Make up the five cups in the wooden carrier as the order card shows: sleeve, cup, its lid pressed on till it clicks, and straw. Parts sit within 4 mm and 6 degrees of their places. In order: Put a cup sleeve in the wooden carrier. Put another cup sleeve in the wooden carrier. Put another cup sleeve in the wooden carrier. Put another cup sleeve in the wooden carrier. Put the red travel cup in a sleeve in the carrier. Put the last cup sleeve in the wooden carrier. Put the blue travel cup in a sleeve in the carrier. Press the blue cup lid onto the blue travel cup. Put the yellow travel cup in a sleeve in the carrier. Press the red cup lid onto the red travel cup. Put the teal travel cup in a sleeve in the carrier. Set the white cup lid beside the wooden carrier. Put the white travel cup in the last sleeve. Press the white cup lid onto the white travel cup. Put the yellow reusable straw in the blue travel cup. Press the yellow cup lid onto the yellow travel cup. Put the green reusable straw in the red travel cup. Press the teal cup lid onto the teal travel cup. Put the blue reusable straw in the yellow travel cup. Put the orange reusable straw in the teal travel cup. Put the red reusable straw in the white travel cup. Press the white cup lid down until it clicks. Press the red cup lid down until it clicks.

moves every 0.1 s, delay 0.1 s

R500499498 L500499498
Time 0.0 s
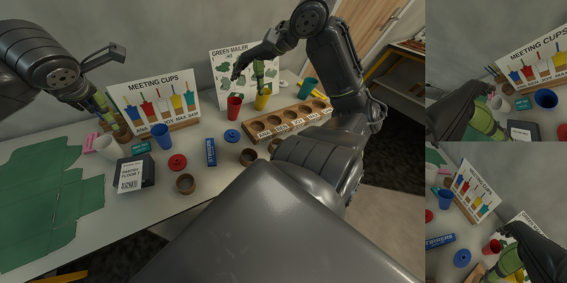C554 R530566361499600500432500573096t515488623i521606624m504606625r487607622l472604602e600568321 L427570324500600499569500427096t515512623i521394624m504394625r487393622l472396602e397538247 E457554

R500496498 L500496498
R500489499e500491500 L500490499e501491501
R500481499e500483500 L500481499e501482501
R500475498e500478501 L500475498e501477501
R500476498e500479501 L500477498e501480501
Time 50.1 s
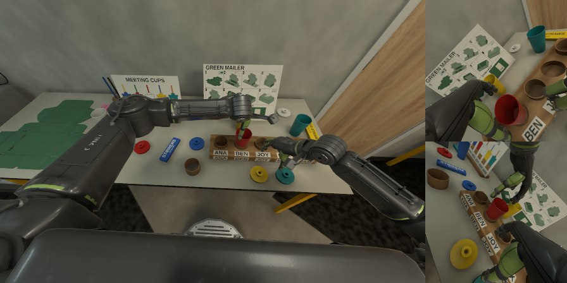C554 R561626325500600500455500589086t515496624i524597626m506597626r490540566l479539560e621592251 L531616356500600500465499406089t515505625i524401625m507402625r490459565l478461558e444562318 E503554

R446498500501501500500 L447493511500497500500r500501501e458493497
R446501500 L446496511500497500500
R447503500 L447498510500498500500
R447503500 L447499510500498500500
R446503499 L447499511500498501500e461496486
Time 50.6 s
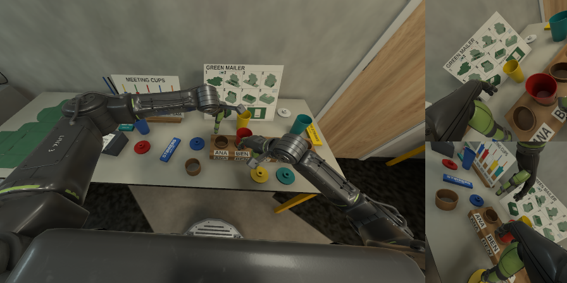C554 R536626325500600501455500589086t515496624i524597626m506597626r490540566l479539560e606605263 L506614362500600500469500405089t515505625i524401625m507402625r490460566l479460559e425561315 E503554

R446504499 L447499511500498501500e462494484
R446504500 L447499511500497500500e464496482
R447503500500500501500 L447499510500497500500e467497481
R447504500 L447499510500498500500e469496480
R448505500 L447499511500498500500
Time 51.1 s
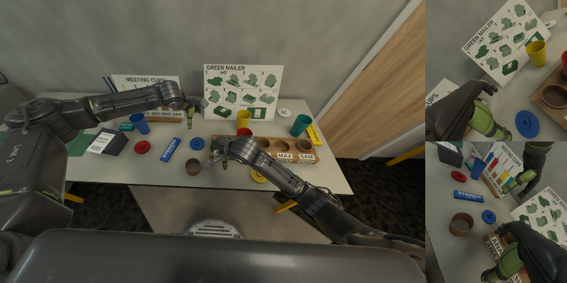C554 R504629325500600500455500589086t515496624i524597626m506597626r490540566l479539560e575614276 L474614368500600500474499403089t515505625i524401625m507402625r490460566l479460559e401558303 E503554

R454507499 L447499511500498501500
R463509499 L448499511501498501500
R474511499 L449498511501497500500
R484511500 L449498510500497500500
R492509500 L449499510500498501500e486494485
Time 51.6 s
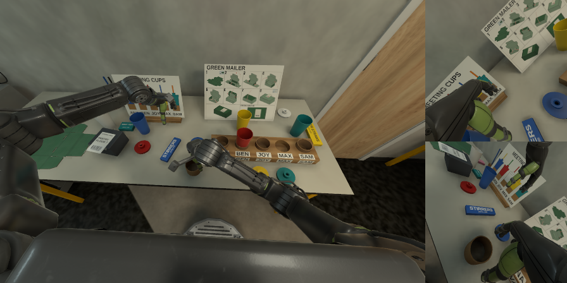C554 R483635326500600500455500589086t515496624i524597626m506597626r490540566l479539560e560615278 L445613375500600500479500402089t515505625i524401625m507402625r490460566l479460559e390557292 E503554

R496506499 L448500511500498501500
R498503498 L448500511500497500500
R499501499 L448502510500497500500
L451504510501498500500
L456507509501498501500
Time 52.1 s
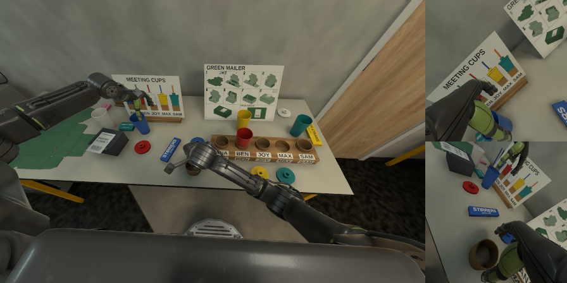C554 R480638326500600500455500589086t515496624i524597626m506597626r490540566l479539560e559616278 L416615381500600500483500401089t515505625i524401625m507402625r490460566l479460559e385557286 E503554

L469511506500498501500
R502499499 L482512503
L493507501
L499501500
hold
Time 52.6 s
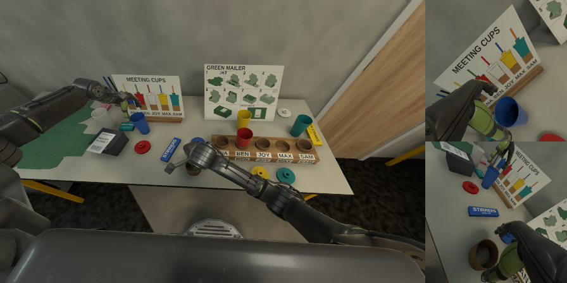C554 R481638326500600500455499589086t515496624i524597626m506597626r490540566l479539560e559616277 L403620383499600500485500401089t515505625i524401625m507402625r490460566l479460559e386559286 E503554

hold
L501498498
hold
R502499499
R503499499
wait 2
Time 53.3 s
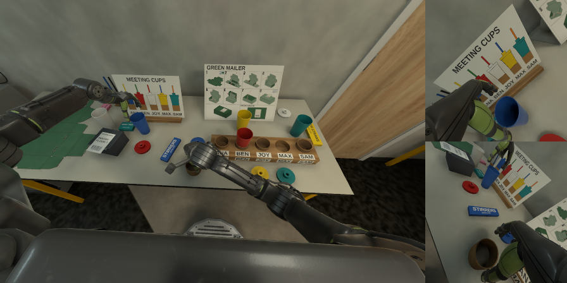C554 R481638326500600500455499589086t515496624i524597626m506597626r490540566l479539560e560616277 L403620383499600500485500401089t515505625i524401625m507402625r490460566l479460559e385559286 E503554

hold
R500507497 L504510498
R499515495 L506521497
R500517496 L505523497e504507504
R501513499 L502519498e504505504
R501508499 L501510499
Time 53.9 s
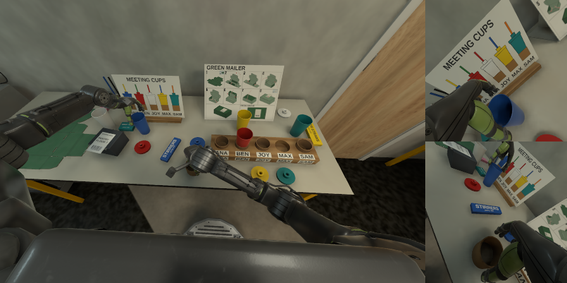C554 R481644325500600500455500589086t515496624i524597626m506597626r490540566l479539560e561617275 L404629383499600500485499401089t515505625i524401625m507402625r490460566l479460559e387562287 E503554

hold
hold
Rt500506500i500496500m500495500 Lt500495500i500506500m500506500
Rt500512500i500490500m500488500 Lt500489500i500512500m500512500
Rt500512500i500490500 Lt500489500i500511500m500512500
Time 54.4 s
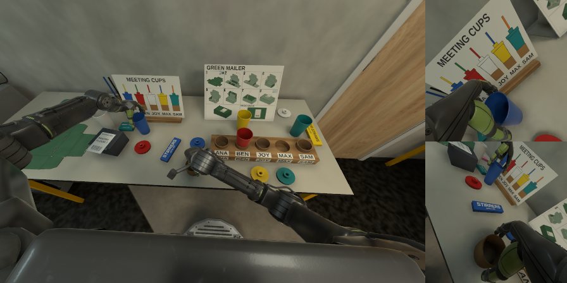C554 R481645325500600500455500589080t515500624i524595626m506595626r490540566l479539560e561618274 L404631383499600500485500401082t516502625i524405626m507405625r490460566l479460559e387562287 E503554

Rt500510500i500490500m500490500 Lt499490500i500510500m500506500
Rt500499500i500497500m500500499 Lt499497500i500504500m500505500
Rt500505500i500501500m500498499r500500499l500500499 Lt500499500i499500500m500501500
Rt500511500i500499500m500496499r500500497l500500497 Lt501494500i499502500m500504499r500500498l500500499
Rt501517500i499496500m500493500l501500497 Lt501487500i499505500m500506499r500500497l500500497
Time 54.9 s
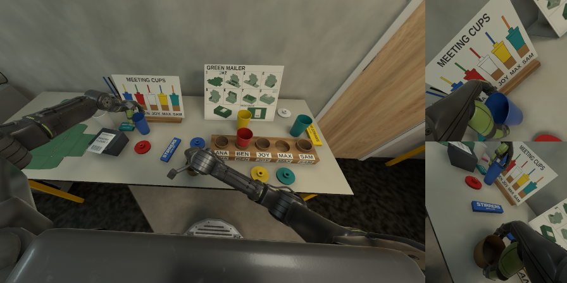C554 R481645325500600500455500589065t515507624i524588626m506587625r490540565l478539559e561618274 L404631383499600500485500401067t515495625i524414626m506414625r490460566l479460559e387562287 E503554

R501497499t501514500i499494500r500500497 L502497499t501485500i500506500m500507499
R505488499t501514499i499493500m500491499r500500497l501501498 L506488498t501485500i500507500m500508499r500500497
R511478498l501500498 L512478496r500500497l501499498
R525473498499502499500r500500497l500500498 L527475492501501500500i499508500l501499498
R539473497498503499500t500514499r500500497l500500498e523494507 L542478488r500500497l501499498
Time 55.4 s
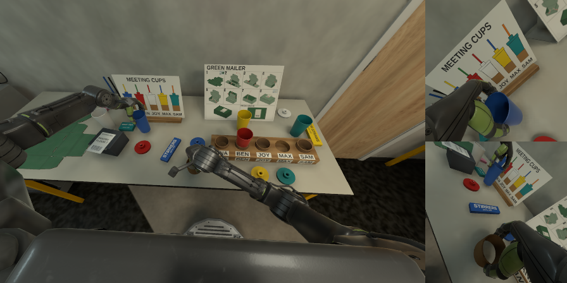C554 R486638324500600500456500590063t516509625i523587626m506586625r490540561l479540555e564617276 L410624381499600500484500401065t515494625i524414626m507414625r490460561l479460555e386560286 E503554

R547476498497503499500 L550482486500501500500
R551479499497503499500r500501497l500501498 L553487485499502500500r500499497l500500498
R552482500497503498500 L554489486e508496511
R551484501497504498500 L554490485500501500500e510496513
R552486502497504499500r500501499l500501498 L554490485500502499500i500507500r500499498l500499498e513500515
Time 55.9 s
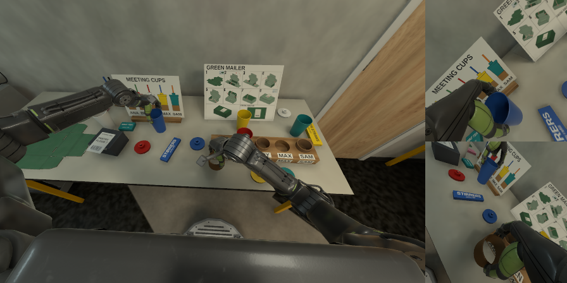C554 R513626325502600495462505592063t515509625i523587626m506586625r490541557l478541552e582613275 L438617374499600500482500402065t516494625i524415626m506414625r490459558l479459552e388557290 E503554

R553489503497503499500 L554491485e516502517
R553491506498503499500 L554491485499501500500e520502520
R553492508498503499500r499501499 L554491485500502500500t500485499r500499499e523500522
R553494509497503499500 L554491485500502500500e525500522
R552496510497504499500 L553491485e529500523
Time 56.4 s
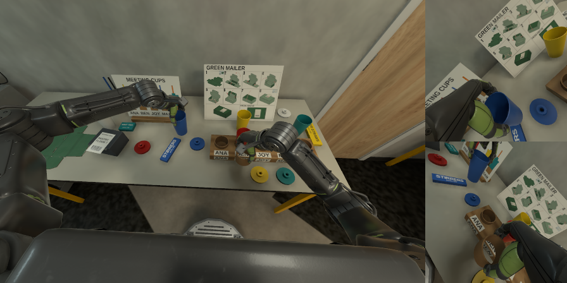C554 R541622328503599490468511594063t515509625i523587626m506586625r490542556l478542551e601606269 L467613367499600500479500402065t515494625i524414626m507414625r490458556l478458551e398558301 E503554

R551497513497504499500 L554490485500501500500e532498523
R551499515497504499500 L554491485500502500500
R550500518498504498500 L553491485500502500500
R549501520498504498500 L552492485500502500500
R547503524497504499500 L550496486
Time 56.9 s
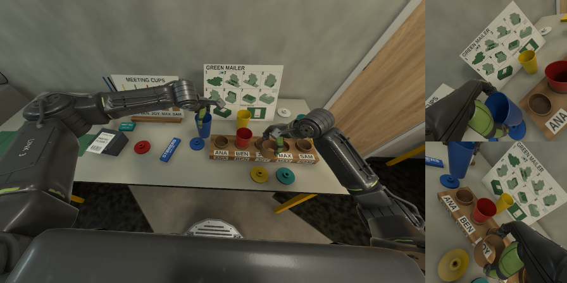C554 R569622338504599484475516596063t515509625i523587626m506586625r490542556l478542551e613597264 L497608360499600500476500403065t515494625i524414626m507414625r490458556l478458551e418558312 E503554

R544505526496505499500 L545500487500501499500e539501513
R536508526496505499500 L533507490
R528510523497504499500t499514499i500494500r500501500 L519510493500501500500
R518512517498503499500 L508507496
R510512510499502499500 Lt502485499r499499500
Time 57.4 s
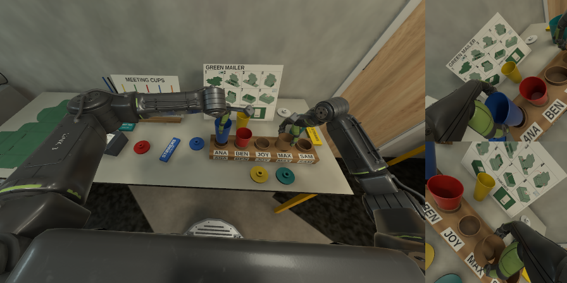C554 R588627351503597477483523596063t515509625i524587626m506586625r490543556l478542551e612594269 L513611355499600500475499403065t515494625i524414626m507414625r490458556l478458551e431560316 E503554

R505509505500502499500
R503506502
R501503500 L499499499
hold
R499499500
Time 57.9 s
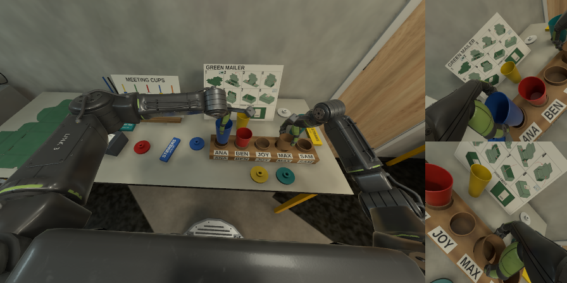C554 R590631353504597477485523596063t514509625i524587626m506586625r490543556l478542551e612595269 L513612355499600500475500403065t516494624i524414626m507414625r490457556l478458551e431560316 E503554

hold
hold
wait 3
R498498498
R497498498t501514499 Lt500486500
hold
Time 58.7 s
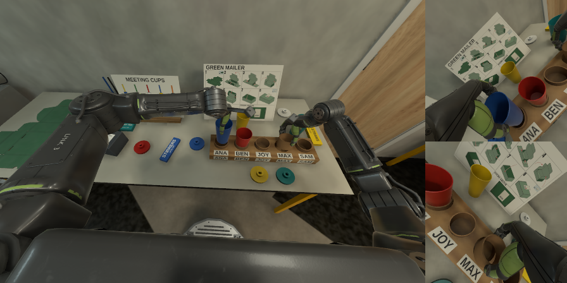C554 R590630353504597477485523596063t514509625i524587626m506586625r490543556l478542551e612595269 L513612355499600500475500403065t516494624i524414626m507414625r490457556l478458551e431560316 E503554

hold
hold
R499505499
R499510500501500501500
R499508502
R498502505
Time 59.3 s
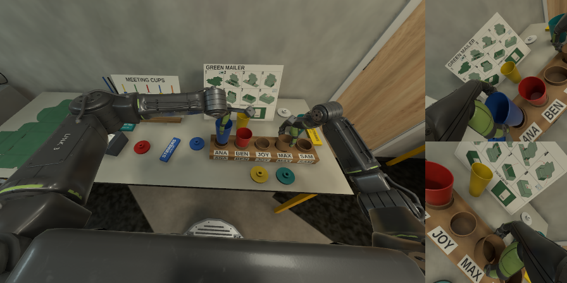C554 R590634353503597477485523596063t515509625i524587626m506586625r490543556l478542551e611596269 L513612355499600500475500403065t516494625i524415626m507414625r490457556l478458551e431560316 E503554

R498499505502500500500
R499500503504500500500
R500502499507500501500
R499504496509500502500
R499506493510500502500t503515499m500493499
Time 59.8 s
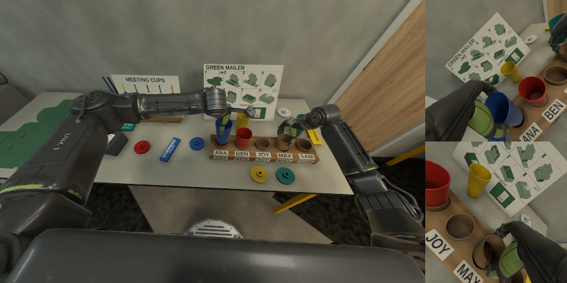C554 R590635355502599483484517597063t514508624i524586626m506586625r490543556l478542551e611597267 L513612355499600500475500403065t516494625i524415626m507414625r490457556l478458551e431560316 E503554

R500509492511500501500
R500512492510501501500
R500513493507500501500
R500508496504500501500
R499502498
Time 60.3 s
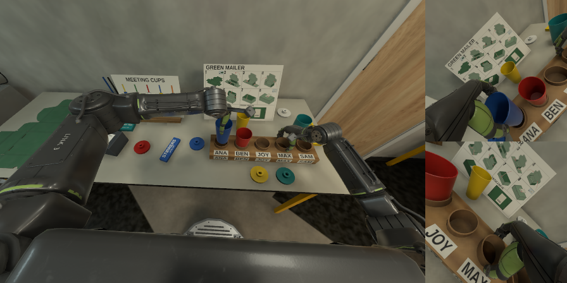C554 R590641352499600501484499599063t516508624i524587626m506586625r490543556l478542551e614601255 L513612356499600500475500403065t516494625i524415626m507414625r490457556l478458551e431560317 E503554

hold
hold
Rt500511500i499496500m500494500 L496500500501500499500
Rt500504500i500499500m500498500 L494502500
Rt500499500i500501500m500501500 L495506500
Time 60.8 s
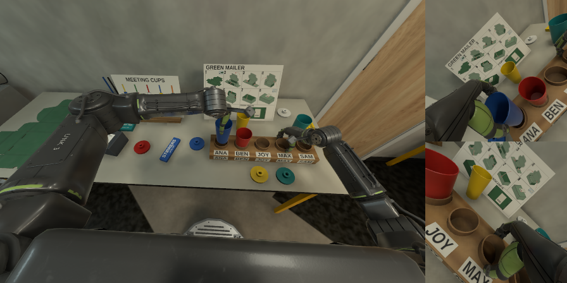C554 R590641352499600502485498599063t516508624i524587626m506586625r490543556l478542551e614601254 L512612356500600500475500403065t516494625i524415626m507414625r490457556l478458551e430560316 E503554

Rt500497500i500503500m500503500 L498511499
Rt500495500i500505500m500505500 L499518499
Rt500490500i500509500m500508500r500498504l500499504 L499524499
Rt500493500i500505500m500506500r500499504l500499503 L499524499
Rm500503500r500498507l501498506 L499519499e502509498
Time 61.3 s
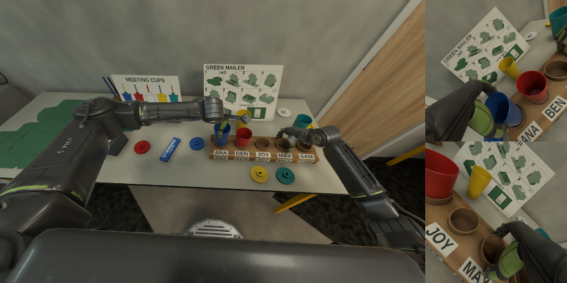C554 R590641352499600502485498599080t515500624i524595626m506594625r490542558l478541553e614601254 L511622356500600500475500403065t516494625i524415626m507414625r490457556l478458551e430567315 E503554

Ri500499500l500499503 L499512499e501504499
Rr500499505l500500503 L499507499t500489500i499505500m500506500
Rr500500502l500500502 Lt500496500i500502500m500502500
Rr500500502 L499499499t500501500i500499500m500499500
Lt500503500i500497500m500497500
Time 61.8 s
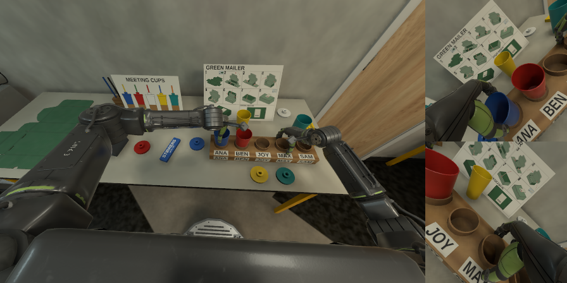C554 R590642352499600502485498599082t515498624i524595626m506595625r490540565l478540558e614601254 L512627356500600500475500403066t516495624i524414626m507414626r490457556l478458551e431568315 E503554

Rl501500501 Lt500505500i500495500m500495500
Lt500509500i500490500m500490500r500502503l500501504
Lt500506500i500492500r500502506l500501503
Lm500495500r500500505l501502506
R499497499 L499497499r500500502l500501503
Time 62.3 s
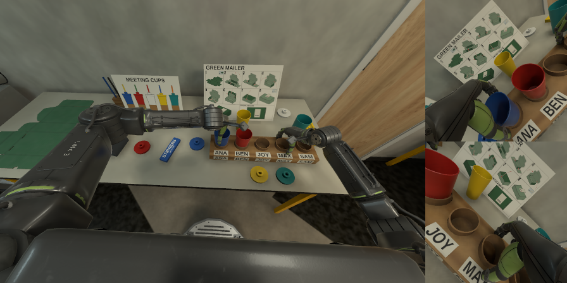C554 R590642352499600502485498599082t515498624i524595626m506595625r490540566l479540559e614601254 L512627356500600501475500403085t516504625i524404626m507404626r490459560l478459554e430568315 E503554

R499487499 L499487499t499499500r500500502l500500503
R498475500t500497500i500503500m500503500 L498477499r500500502l500500502
R491468506 L495473499r500500502
R482466513m500503500 L490476500t500495500i499505500m500505500r500501503l501501502
R473470520 L480490502t500489500i499511500m500511500r500501503
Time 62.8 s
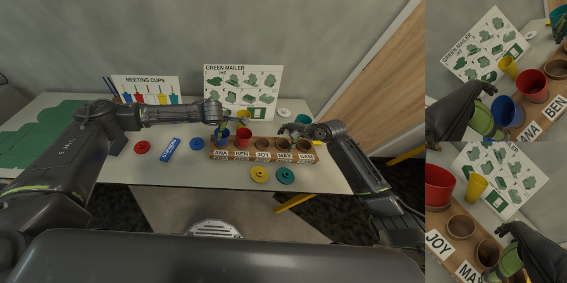C554 R587631354499600502485498599088t515495624i524598626m506598625r490540566l479540559e613599260 L510618356500600501475501403084t515503625i524404626m507403626r490459563l478460558e428564315 E503554

R467474526500500499500 L470504505t500489500m500511500e476499493
R462480530 L462515506t500489500i500510500m500512500e472502490
R461484531 L458519506t500490500i500510500m500512500e468505486
R461489531 L459526505t500491500i500510500m500505500e471509485
R461491531500500500500 L464532504t500498500i500505500m500505500
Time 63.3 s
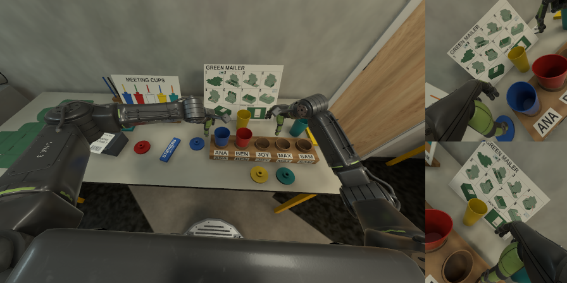C554 R569620370499600501485499599088t515495624i524598626m506598625r490540566l479540559e600598281 L492624359500600500475500403051t515487625i523420626m507421626r490460566l479461559e413565308 E503554

R460492530 L471535503t500498500i500503500
R461492530500500499500 L479535503i500502499m500502499
R466496527 L487530501t500494499i500504499m500503499r500500499l500500499
R473499522 L494521500500500501500t500498500i500501500m500502500r501500500l501500500
R482503514 L498510499i500499500m500500501r501500500
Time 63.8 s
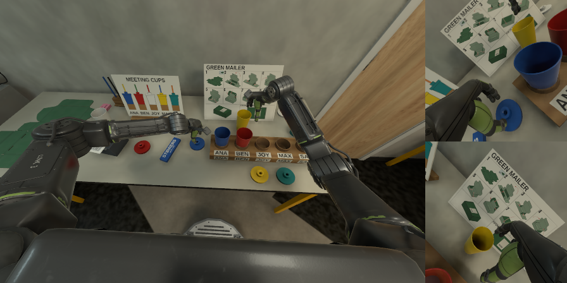C554 R549617386500600500485500599088t515495624i524598626m506598625r490540566l479540559e582592297 L480642360500600500475500403041t515481624i523427625m507425625r490460566l478461559e408573303 E503554

R489507508 L501502499m500499500r500500501l500500501
R494507504
R497505502
R499502500
R499500499
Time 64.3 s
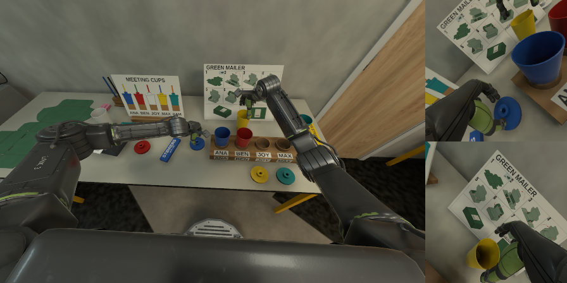C554 R544621390500600500485500599088t515495624i524598626m506598625r490540566l479540559e578591298 L480644361499600500475500403042t515482625i523425625m507425625r490460566l478461560e408573303 E503554

hold
R500499499
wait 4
R501499499 L501499499
hold
R502499498 L501499499
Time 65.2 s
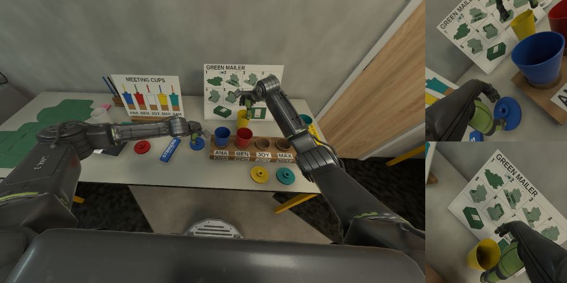C554 R544621390500600501485499599088t515495624i524598626m506598625r490540566l479540559e578591298 L480644361499600500475500403042t515482625i523425625m507425625r490460566l478461560e408573303 E503554

hold
hold
hold
R500510498 L500508498
R501521497 L500517498e505507500
R501521497 L500517498e505506500
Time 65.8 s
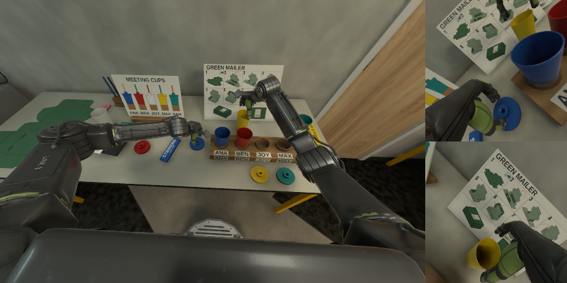C554 R544624390500600501485500599088t515495624i524598626m506598625r490540566l479540559e578593297 L481646360499600500475500403042t515482625i523425625m507425625r490460566l478461560e409575303 E503554

R500514498 L501510499
R500506499 L500505499
R500501499
hold
R500499499t500506500i500495500m500494500 Lt500493500i500505500m500505500
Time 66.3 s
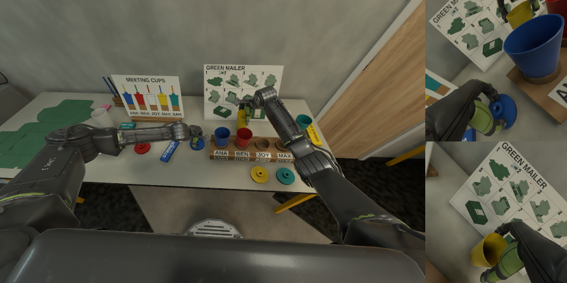C554 R544630390500600501485499599088t515495624i524598626m506598625r490540566l479540559e578595296 L481651361499600500475500403042t515482625i523425625m507425625r490460566l478461560e410577303 E503554

Rt500512500i500489500m500488500 Lt500487500i500511500m500512500
Rt500512500i500490500m500488500 Li500511500
Rt499510500i500490500m500490500 L500501499t501496499i501500500m500501500
Rt499500500i500497500m500495500 Lt501495498i500499499m499501498r500500498l501500499
Rt500503500i500501500m500499500 Lt501491497i499501499m499502498r500500497l501500497
